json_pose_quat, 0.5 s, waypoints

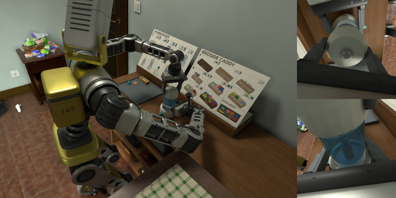R 478 6 74, -16 94 -30, 99 17 0, 75. L 477 10 159, 0 -1 -100, -97 25 0, 80. Base. Camera -99 -660 759, 43 67 -60, 87 -50 6
{"right": {"position": [0.478, 0.006, 0.074], "rotation": [0.450, -0.521, -0.616, -0.382], "gripper": 0.075}, "left": {"position": [0.477, 0.010, 0.159], "rotation": [0.002, 0.612, -0.791, 0.005], "gripper": 0.080}, "base": [0.000, 0.000, 0.000]}

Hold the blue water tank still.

{"right": {"rotation": [0.450, -0.522, -0.617, -0.380], "gripper": 0.069}, "left": {"position": [0.478, 0.010, 0.158], "rotation": [0.003, 0.130, -0.992, 0.003], "gripper": 0.074}}
